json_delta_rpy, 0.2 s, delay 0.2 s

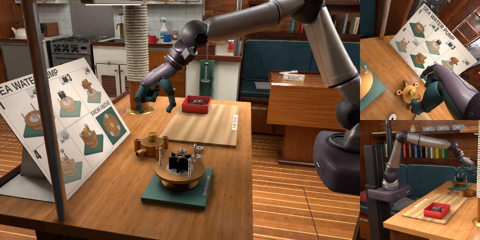R 632 196 150, 0 1 -100, 94 34 0, 42, tips 15 8 120, 15 86 122, 6 44 74, -10 40 66, -21 39 60. Base. Camera 342 964 432, 25 -90 -36, -96 -27 1

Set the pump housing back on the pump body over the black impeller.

{"arm": {"position": {"x": 3.5, "y": -4.0, "z": -20.9}, "rotation": {"roll": 0.0, "pitch": 0.2, "yaw": -5.2}, "grip": 0.32, "thumb": {"thumb_x": 0.2, "thumb_y": 2.7, "thumb_z": -3.5}, "index": {"index_x": 0.6, "index_y": -2.7, "index_z": -2.9}}}
